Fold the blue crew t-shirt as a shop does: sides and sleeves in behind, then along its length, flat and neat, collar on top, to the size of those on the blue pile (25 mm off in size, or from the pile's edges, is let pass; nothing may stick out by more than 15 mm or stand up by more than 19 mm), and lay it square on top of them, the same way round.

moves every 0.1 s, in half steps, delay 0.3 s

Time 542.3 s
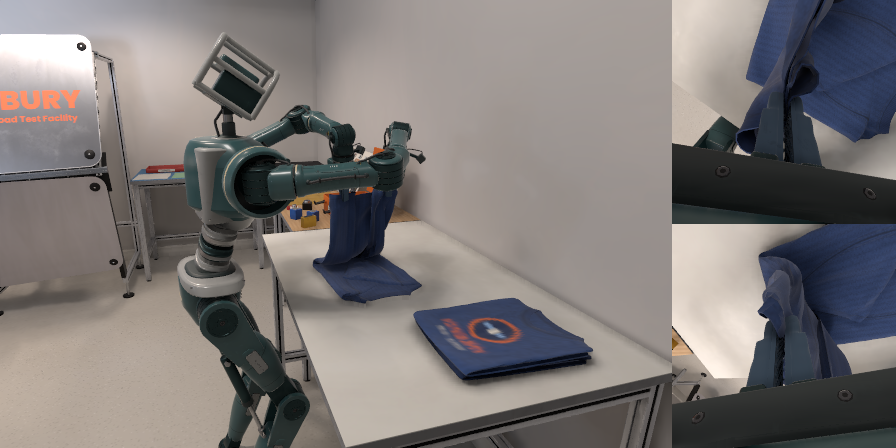C516 R542578598489595528516529406004e530545511 L504578582502595532558526423004e470518629

hold
hold
L500500500
hold
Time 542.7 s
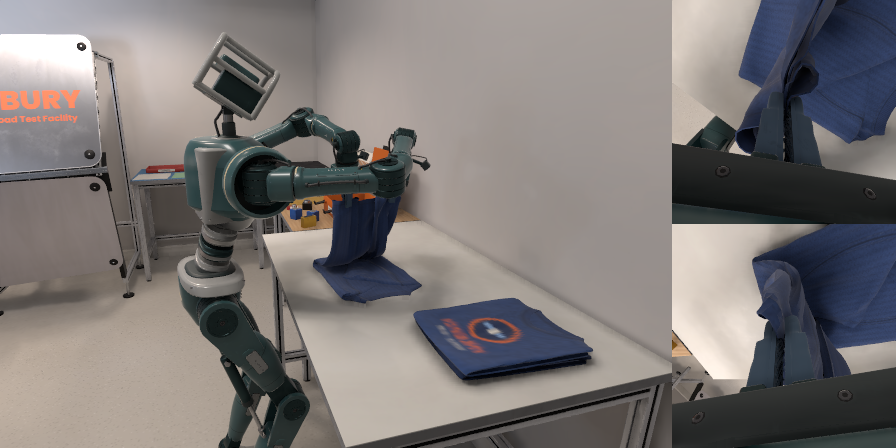C516 R544581595488595529515531406004e530546508 L506581579501594534558527423004e471519626

hold
hold
hold
hold
hold
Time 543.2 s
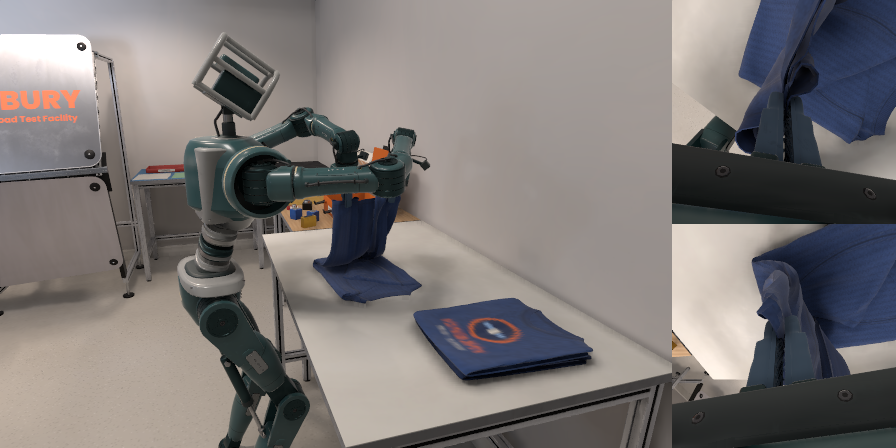C516 R544581595488595529516530406004e530546508 L506581579501594534558527423004e471519626

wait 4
R498500501 L499500503501500502500
R498500504 L498500504 B500498500
R497500506 L497500506 B500497500
R498500508 L497500506 B500496500
R497500511 L497500511 B500495499
R495500515 L495500515 B499493499
R495500515 L492500514 B499492499
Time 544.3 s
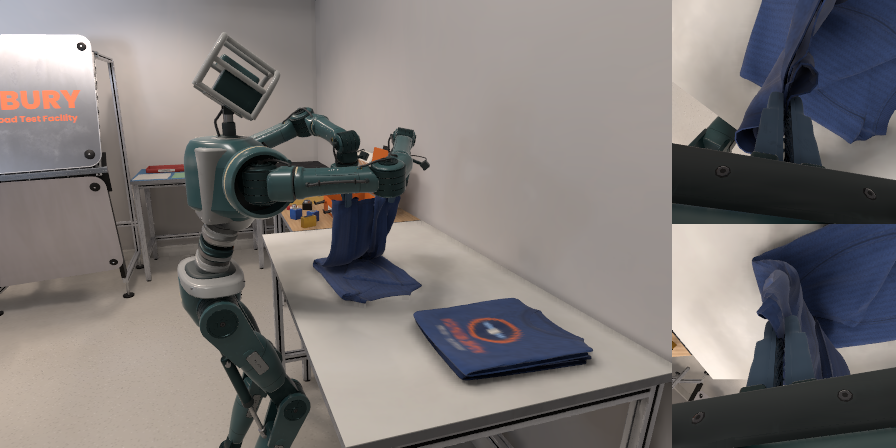C516 R544581595488595529516530406004e530546509 L505581579500594534558528423004e471519626

R493498516 L493498516 B500491499
R490498519 L492500518 B500491499
R492500523 L491500521 B499490499
R491500524 L490500522 B499488499
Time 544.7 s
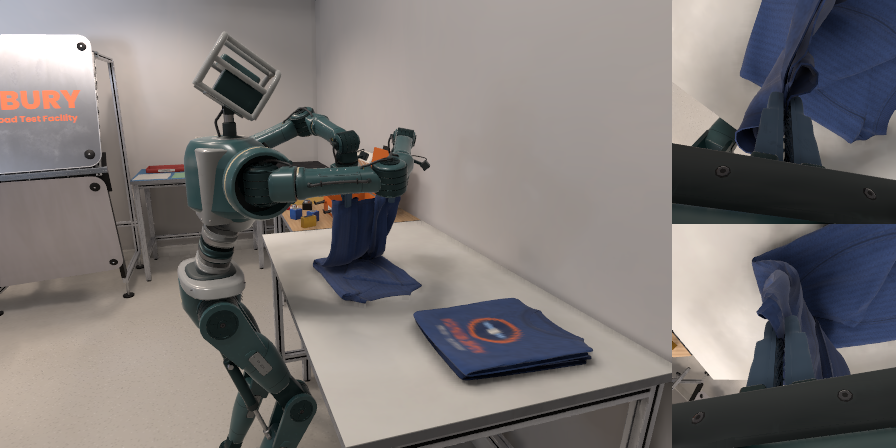C516 R544581595488595529515530406004e531546508 L505581579501594534558528423004e471519626

R489498525502498499500 L489498525500498500500 B499487499
R489500525 L490500527 B500487499
R489500529 L488500528 B500486499
R488500530 L487500529 B499485498
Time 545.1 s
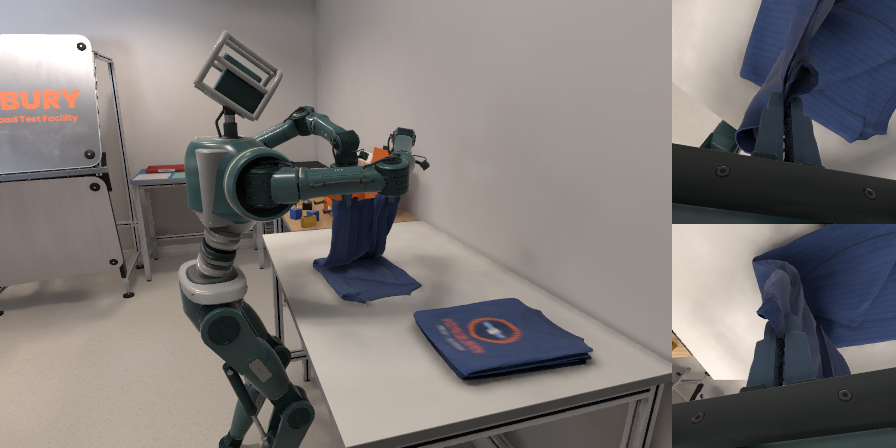C516 R543581595488595529515530406004e532546508 L505581579501594534558527423004e472518627

R488500530 L488500530 B499485498
R486498531 L486500531 B499485498
R485500534 L487500533 B499484499
R485500534 L487500533501498502500 B499483499
